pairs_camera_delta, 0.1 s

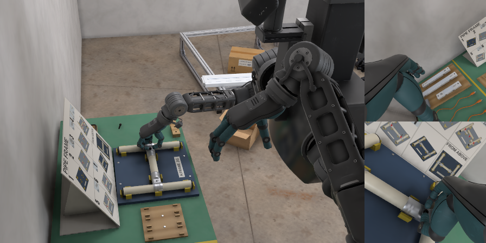R -125 111 1664, -1 81 59, -99 9 -14, 4, tips 17 33 106, 18 60 108, 7 44 67, -10 42 60. L 124 52 888, -3 81 58, 99 -7 15, 96, tips 15 12 123, 21 -106 124, 4 -106 125, -13 -107 122. Base. Camera 1848, 2 -82 -58

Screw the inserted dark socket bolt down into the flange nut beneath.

R: position x=-2 y=-1 z=-1 rotation rx=+0.1 ry=-22.5 rz=-15.8 grip=+1 thumb thumb_x=+0 thumb_y=+0 thumb_z=+0 index index_x=+0 index_y=+1 index_z=+0 middle middle_x=+0 middle_y=+0 middle_z=+6 ring ring_x=+0 ring_y=+0 ring_z=+4 | L: position x=+0 y=+0 z=+0 rotation rx=-0.1 ry=+0.0 rz=+0.0 | base forward=+0 left=+0 turn_left=+0.0
